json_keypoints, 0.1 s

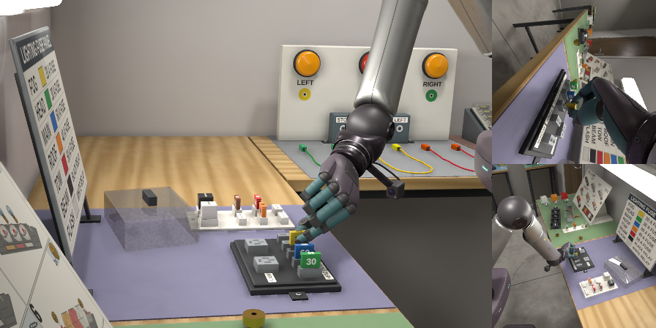R 460 356 901, 68 31 -66, -33 94 9, 0, tips 14 39 123, 16 55 125, 6 44 65, -10 42 57, -22 41 52. Camera 407 1306 1231, 14 -96 -23, -99 -15 3
{"arm": {"points": [378.5, 318.8, 980.2, 463.5, 346.6, 899.6, 456.8, 365.3, 901.5], "thumb": [14.0, 39.3, 123.1], "index": [16.2, 54.9, 125.3], "middle": [6.3, 44.3, 64.7], "ring": [-10.3, 42.2, 57.1], "little": [-22.0, 41.4, 52.2]}}

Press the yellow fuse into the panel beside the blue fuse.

{"arm": {"points": [380.1, 314.1, 969.5, 464.0, 343.7, 888.4, 457.4, 362.4, 890.8], "thumb": [20.3, 70.3, 107.5], "index": [23.6, 20.8, 105.3], "middle": [6.6, 45.3, 63.4], "ring": [-10.3, 42.7, 56.6], "little": [-21.7, 41.6, 51.9]}}
